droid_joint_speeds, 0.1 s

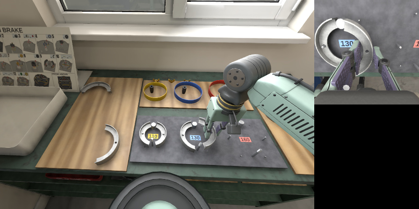R joints 103 101 -71 133 111 -97 33, 495 -183 67, 0 0 -100, 0 -100 0, 24. Torso joints 563. Base. Camera 235 3 490, 67 3 -74, 4 -100 0

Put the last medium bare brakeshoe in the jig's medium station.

[0.01, -0.02, -0.02, 0.02, -0.03, 0.01, 0.01, 1.00, 0.000, 0.000, 0.000, 0.00]
